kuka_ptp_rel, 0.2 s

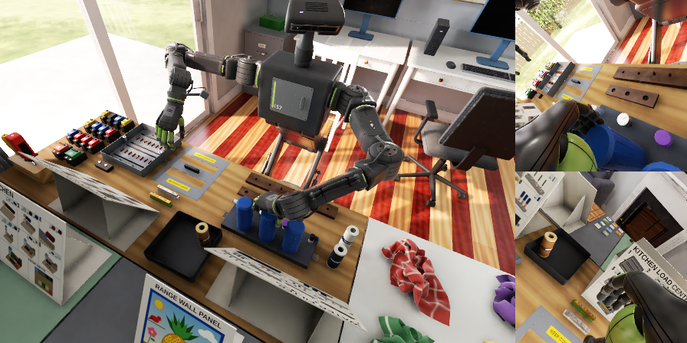R joints 105 81 -93 126 -105 70 -139, 427 -308 267, 0 -1 -100, 99 13 0, 52, tips 15 14 124, 21 81 126, 4 81 125, -12 81 122, -28 83 109. L joints 91 32 -100 73 132 -78 -90, 486 115 163, 0 -1 -100, 54 84 -1, 67, tips 15 -6 124, 21 -88 126, 4 -88 125, -12 -88 121, -27 -89 109. Torso joints 366. Base. Camera 964 266 891, -63 -28 -72, -45 89 5

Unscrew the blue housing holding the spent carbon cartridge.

R: PTP_REL {A1 0.08, A2 0.04, A3 0.06, A4 0.09, A5 0.06, A6 0.10, A7 0.02}
R: GRIP(52.4)
L: PTP_REL {A1 -0.36, A2 -8.76, A3 -0.16, A4 -10.51, A5 -2.24, A6 -15.82, A7 -21.27}
L: GRIP(66.5)
